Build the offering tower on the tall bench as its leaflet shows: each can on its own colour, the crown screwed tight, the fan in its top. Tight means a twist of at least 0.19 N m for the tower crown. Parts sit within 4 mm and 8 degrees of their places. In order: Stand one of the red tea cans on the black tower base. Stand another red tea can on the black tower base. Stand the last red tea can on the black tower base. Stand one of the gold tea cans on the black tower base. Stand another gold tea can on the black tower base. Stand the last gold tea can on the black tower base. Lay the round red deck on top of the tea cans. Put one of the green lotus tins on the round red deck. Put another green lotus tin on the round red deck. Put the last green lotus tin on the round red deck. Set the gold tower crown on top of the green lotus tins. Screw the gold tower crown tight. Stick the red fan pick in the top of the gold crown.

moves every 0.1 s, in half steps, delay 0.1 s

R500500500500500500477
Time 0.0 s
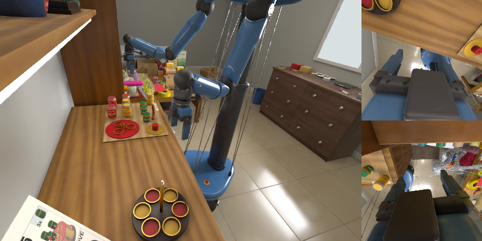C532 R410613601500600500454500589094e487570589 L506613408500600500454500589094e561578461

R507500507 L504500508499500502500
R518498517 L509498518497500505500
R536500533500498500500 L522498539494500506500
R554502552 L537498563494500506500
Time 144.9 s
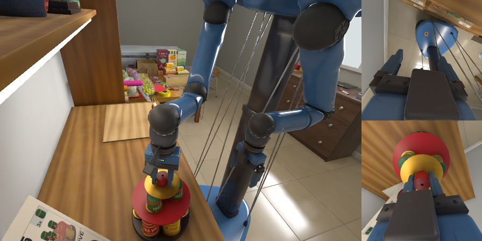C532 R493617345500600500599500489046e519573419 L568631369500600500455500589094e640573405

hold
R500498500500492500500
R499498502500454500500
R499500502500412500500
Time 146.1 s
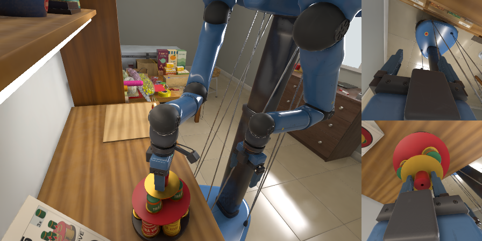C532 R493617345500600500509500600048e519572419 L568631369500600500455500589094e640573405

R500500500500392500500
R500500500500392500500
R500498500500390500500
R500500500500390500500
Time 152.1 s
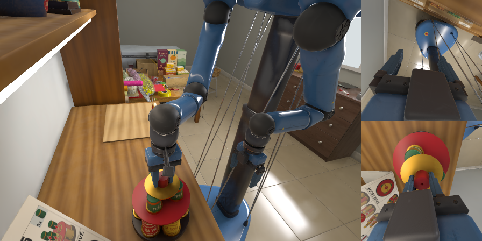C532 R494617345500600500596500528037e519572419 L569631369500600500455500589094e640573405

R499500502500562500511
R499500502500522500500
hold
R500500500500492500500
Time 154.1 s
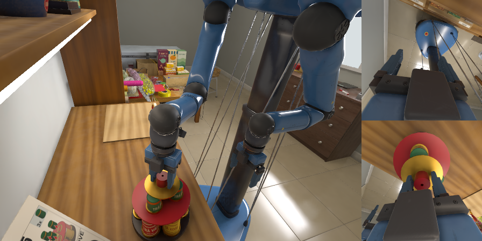C532 R493617345500600500404500530048e520573419 L568631369500600500455500589094e640573405

R500500500502392501500
R500500500502390501500
R502500501500390500500
R500500500500392500500
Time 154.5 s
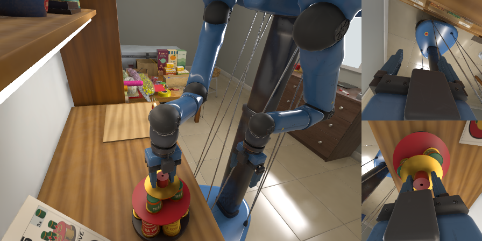C532 R493617345500600500414500449048e519572419 L568631369500600500455500589094e640573405

R500498500500392500500
R500498500500390500500
R500500500500390500500
R500500500500392500500
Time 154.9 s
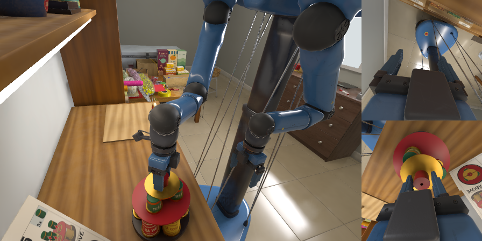C532 R493617345500600500480500402048e519573419 L568631369500600500455500589094e640573405

R500500500500392500500
R500500500500390500500
R500500500500390500500
R500498500498398499500
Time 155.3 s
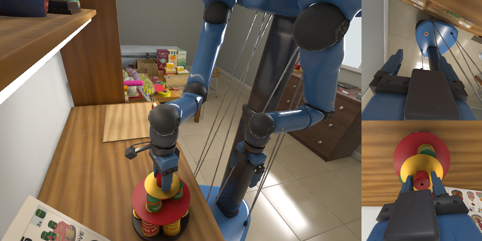C532 R493617345500600500559500419048e519573419 L568631369500600500455500589094e640573405

R502498501498438499500
R502500501500480500500
hold
R500500500500500500460
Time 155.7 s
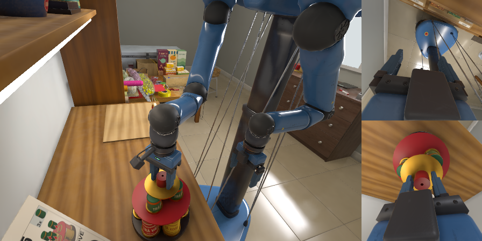C532 R493617345500600500585500447048e519573419 L568631369500600500455500589094e640573405

R500500500500500500460
R500500500500500500460
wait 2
R500498500500500500462
hold
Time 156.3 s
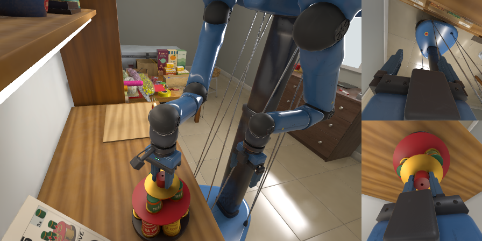C532 R493617345500600500585500447038e519573419 L568631369500600500455500589094e640573405

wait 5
R500498500500546500500
R500498500500592500500
R500498500500608500500
R500498500500608500500
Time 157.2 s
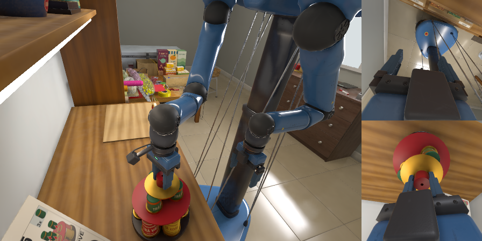C532 R493617345500600500562500421037e519573419 L568631369500600500455500589094e640573405

R500498500500610500500
R500498500500610500500
R500498500500608500500
R500498500500608500500
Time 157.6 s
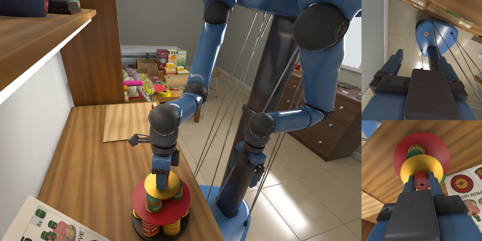C532 R493617345500600500483500401037e520573419 L568631369500600500455500589094e640573405

R500498500500610500500
R501498498500610500500
R501498498500610500500
R499498497500608500500
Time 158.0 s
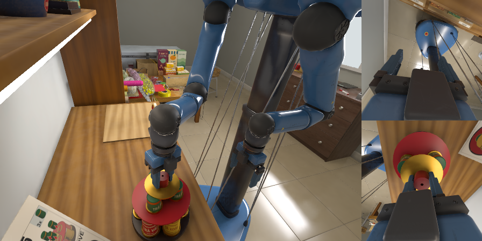C532 R493617345500600500416500446037e520573419 L568631369500600500455500589094e640573405

R498498499500608500500
R498498499500610500500
R498498499500610500500
R498498499500610500500
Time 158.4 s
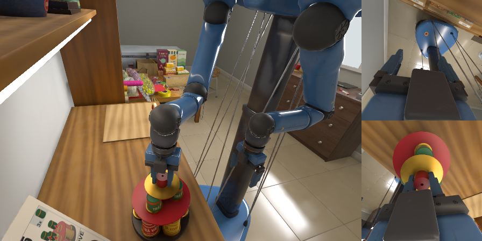C532 R494617345500600500403500526037e520573419 L569631369500600500455500589094e640573405

R498498499500610500500
R498498499500608500500
R498498499500608500500
R498498499500610500500
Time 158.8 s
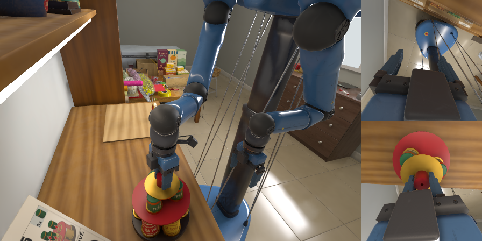C532 R494617345500600500454500589037e520573419 L569631369500600500455500589094e640573405

R498498499500610500500
R498498499500610500500
R498498499500610500500
R498498499500608500500
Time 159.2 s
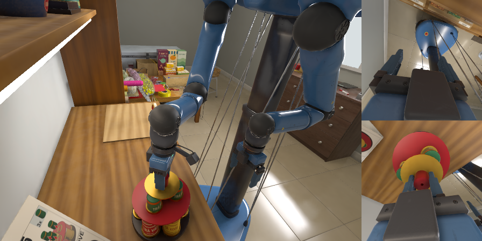C532 R494617345500600500535500594037e519573419 L569631369500600500455500589094e640573405

R498500499500608500500
R498500499500610500500
R498500499500610500500
R500500500500602500515
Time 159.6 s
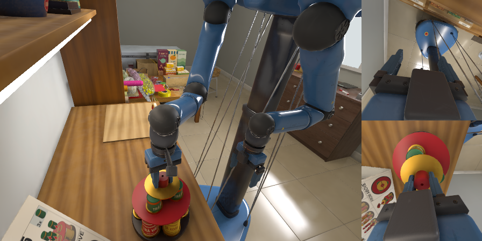C532 R494617345500600500593500537037e519572419 L569631369500600500455500589094e640573405

R500498500500562500510
R500498500500522500500
hold
hold
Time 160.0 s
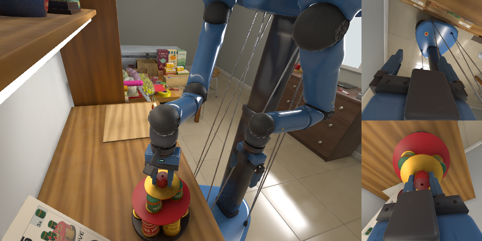C532 R493617345500600500599500489044e519573419 L568631369500600500455500589094e640573405

hold
R499500502500492500500
R499500502500454500500
R500500500500414500500
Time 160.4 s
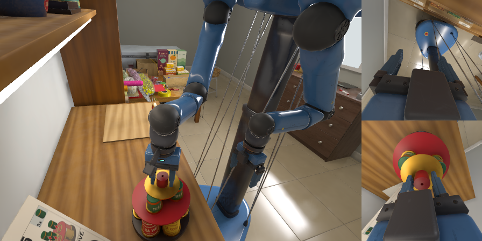C532 R493617345500600500600500491047e519573419 L568631369500600500455500589094e640573405

R500500500500396500500
R500500500500394500500
R500500500500394500500
R500498500500394500500
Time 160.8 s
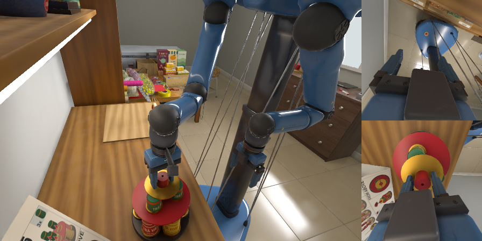C532 R493617345500600500581500559047e519573419 L568631369500600500455500589094e640573405

R502498501500394500500
R502500501500394500500
R500500500500394500500
R500500500500394500500
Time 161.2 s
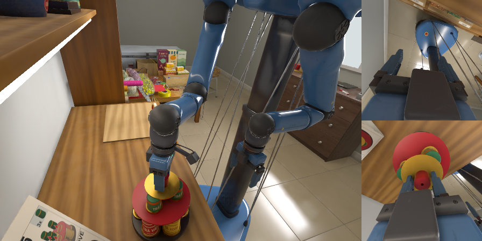C532 R493617345500600500513500599047e519573419 L568631369500600500455500589094e640573405

R500498500500394500500
R500500500500392500500
R500500500500392500500
R500500500500394500500
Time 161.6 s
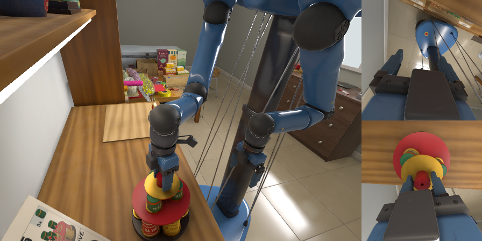C532 R493617345500600500437500578047e520573419 L568631369500600500455500589094e640573405

R500498500500394500500
R499498502500394500500
R500498500500394500500
R500500500500394500500
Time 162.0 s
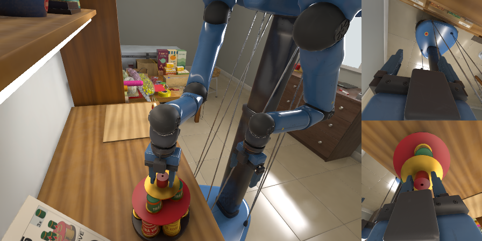C532 R493617345500600500400500508047e519573419 L568631369500600500455500589094e640573405

R500500500500394500500
R500500500500394500500
R500500500500392500500
R500498500499394502500
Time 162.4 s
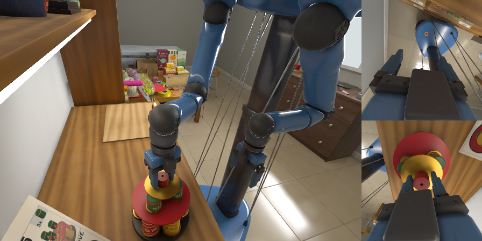C532 R493617345500600500426500433047e519573419 L568631369500600500455500589094e640573405

R500498500499394502500
R502500501500400500500
R502500501500438500500
hold
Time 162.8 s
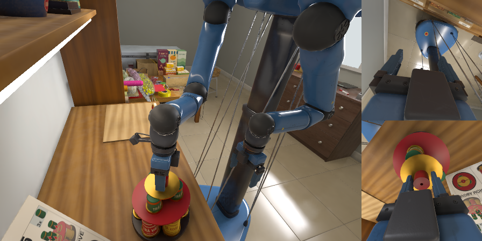C532 R493617345500600500496500400047e520573419 L568631369500600500455500589094e640573405

R500500500500498500500
R500500500500500500460
R500500500500500500460
R500500500500500500460
hold
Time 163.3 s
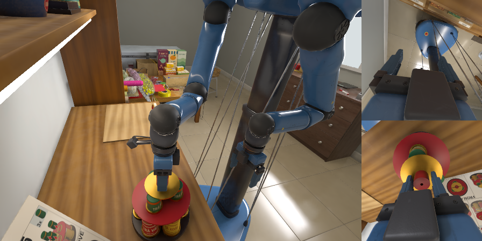C532 R493617345500600500505500400047e520573419 L568631369500600500455500589094e640573405

hold
R500498500500500500461
hold
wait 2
R500498500500546500500
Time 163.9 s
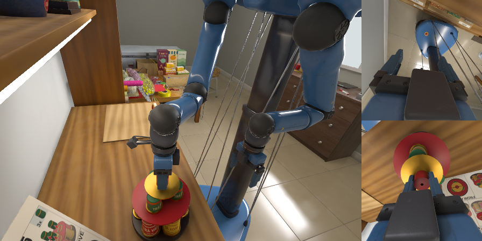C532 R493617345500600500505500400037e520573419 L568631369500600500455500589094e640573405

R500498500500592500500
R498498499500608500500
R498498499500608500500
R498498499500608500500
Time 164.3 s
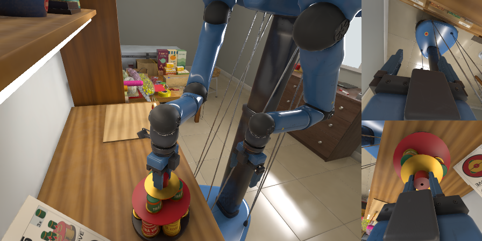C532 R493617345500600500444500417037e520573419 L569631369500600500455500589094e640573405

R498498499500608500500
R500498500500608500500
R500498500500608500500
R498498499500608500500
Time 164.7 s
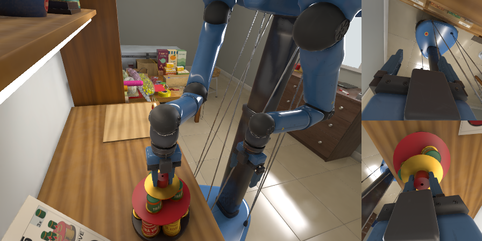C532 R493617345500600500401500485037e520573419 L569631369500600500455500589094e640573405

R498498499500608500500
R498498499500608500500
R498498499500608500500
R498498499500608500500
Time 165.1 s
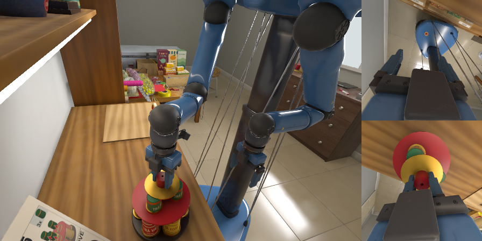C532 R493617345500600500422500562037e520573419 L569631369500600500455500589094e640573405

R498498499500606500500
R500498500500594500500
R500498500500582500500
R500498500500570500500
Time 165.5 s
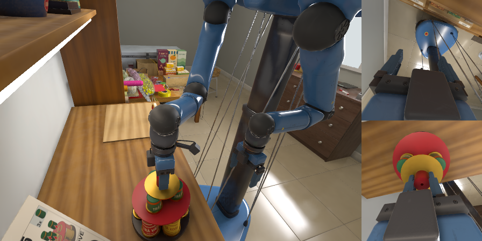C532 R494617345500600500485500599037e519573419 L568631369500600500455500589094e640573405

R498498499500560500500
R500498500500554500500
R501500498500546500500
R501500498500538500500
